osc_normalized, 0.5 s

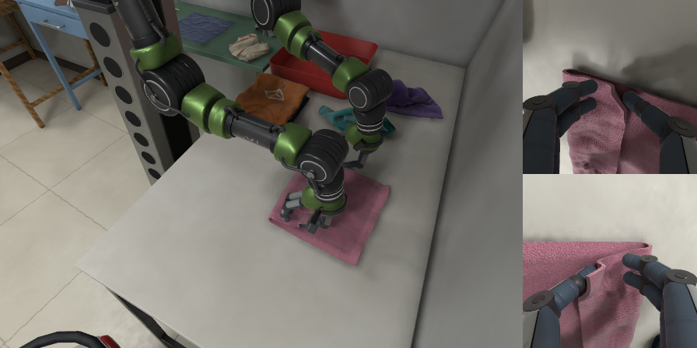R 513 -260 32, -41 1 -91, -91 -10 40, 29, tips 0 -23 146, 12 22 147, -12 22 146. L 540 -32 33, -41 1 -91, 91 -6 -41, 29, tips 0 24 146, 12 -22 146, -12 -22 146. Base. Camera 608 -660 659, -28 59 -76, 90 44 0

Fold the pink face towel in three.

[0.055, -0.007, 0.004, -0.010, -0.141, -0.011, 0.54, 0.000, 0.000, 0.000, 0.000, 0.000, 0.000, 0.000, 0.000, 0.000, 0.048, -0.010, 0.005, -0.002, -0.145, 0.000, 0.53, 0.000, 0.000, 0.000, 0.000, 0.000, 0.000, 0.000, 0.000, 0.000, 0.000, 0.000, 0.000]
